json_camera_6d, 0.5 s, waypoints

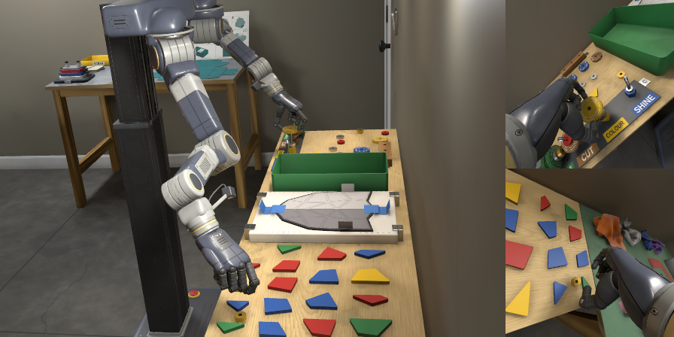R -34 253 1256, 8 92 38, 72 20 -66, 24, tips 16 20 106, 17 74 108, 6 44 74, -10 40 66, -22 39 60. L 131 -131 2107, 5 95 30, -91 -8 40, 33, tips 15 -14 111, 15 -79 110, 6 -45 62, -10 -43 56, -22 -42 51. Base. Camera 775, -8 -92 -38
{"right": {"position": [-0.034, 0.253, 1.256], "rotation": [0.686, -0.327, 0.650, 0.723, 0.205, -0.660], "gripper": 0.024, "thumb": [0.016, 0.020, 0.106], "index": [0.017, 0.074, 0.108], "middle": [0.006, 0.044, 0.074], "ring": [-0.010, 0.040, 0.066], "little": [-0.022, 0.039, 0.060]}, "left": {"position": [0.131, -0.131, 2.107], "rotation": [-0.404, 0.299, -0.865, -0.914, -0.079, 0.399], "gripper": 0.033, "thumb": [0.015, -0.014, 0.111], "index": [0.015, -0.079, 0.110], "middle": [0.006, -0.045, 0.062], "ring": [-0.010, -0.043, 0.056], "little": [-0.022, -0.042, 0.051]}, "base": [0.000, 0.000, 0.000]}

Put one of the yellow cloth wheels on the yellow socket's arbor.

{"right": {"position": [-0.033, 0.253, 1.255], "rotation": [0.676, -0.329, 0.659, 0.732, 0.200, -0.651], "gripper": 0.024, "thumb": [0.016, 0.019, 0.107], "index": [0.017, 0.074, 0.108], "middle": [0.006, 0.044, 0.074], "ring": [-0.010, 0.040, 0.066], "little": [-0.021, 0.039, 0.060]}, "left": {"position": [0.134, -0.102, 2.119], "rotation": [-0.404, 0.299, -0.865, -0.914, -0.079, 0.399], "gripper": 0.018, "thumb": [0.015, -0.019, 0.110], "index": [0.016, -0.076, 0.110], "middle": [0.006, -0.044, 0.063], "ring": [-0.010, -0.042, 0.056], "little": [-0.021, -0.042, 0.052]}, "base": [0.000, 0.000, 0.000]}
